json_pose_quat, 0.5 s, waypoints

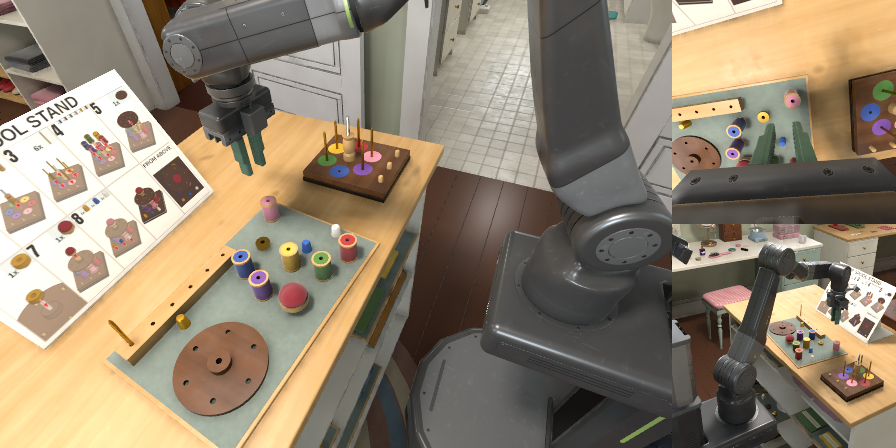R 605 86 161, -1 -1 -100, -18 -98 1, 22. Base. Camera 225 498 541, 34 -62 -71, -90 -42 -6
{"arm": {"position": [0.605, 0.086, 0.161], "rotation": [0.003, 0.996, -0.088, -0.003], "gripper": 0.022}, "base": [0.000, 0.000, 0.000]}

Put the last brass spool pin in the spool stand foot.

{"arm": {"position": [0.633, 0.272, 0.151], "rotation": [0.000, 0.996, -0.088, -0.002]}}
